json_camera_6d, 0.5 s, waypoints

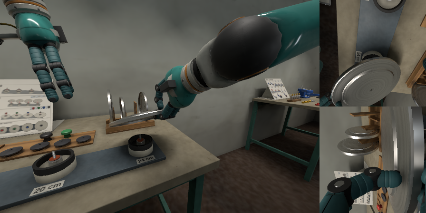R -12 -16 343, -50 24 83, 22 97 -14, 0, tips 0 21 119, 12 34 148, -12 33 148. L -229 -40 278, 18 93 32, -52 -19 83, 126, tips 0 75 145, 12 -74 147, -12 -74 147. Base. Head -24 14. Camera 263, 0 -97 -24
{"right": {"position": [-0.012, -0.016, 0.343], "rotation": [0.837, -0.115, 0.535, 0.222, 0.965, -0.140], "gripper": 0.000, "thumb": [0.000, 0.021, 0.119], "index": [0.012, 0.034, 0.148], "middle": [-0.012, 0.033, 0.148]}, "left": {"position": [-0.229, -0.040, 0.278], "rotation": [-0.835, 0.318, -0.449, -0.521, -0.191, 0.832], "gripper": 0.126, "thumb": [0.000, 0.075, 0.145], "index": [0.012, -0.074, 0.147], "middle": [-0.012, -0.074, 0.147]}, "base": [0.000, 0.000, 0.000], "head": [-0.415, 0.241]}

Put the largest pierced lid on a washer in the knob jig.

{"right": {"position": [0.000, 0.050, 0.352], "rotation": [0.665, -0.162, 0.729, 0.057, 0.984, 0.167], "gripper": 0.000, "thumb": [0.000, 0.031, 0.105], "index": [0.012, 0.016, 0.145], "middle": [-0.012, 0.016, 0.145]}, "left": {"position": [-0.229, -0.040, 0.278], "rotation": [-0.835, 0.318, -0.449, -0.521, -0.191, 0.832], "gripper": 0.126, "thumb": [0.000, 0.075, 0.146], "index": [0.012, -0.074, 0.147], "middle": [-0.012, -0.074, 0.146]}, "base": [0.000, 0.000, 0.000], "head": [-0.414, 0.241]}
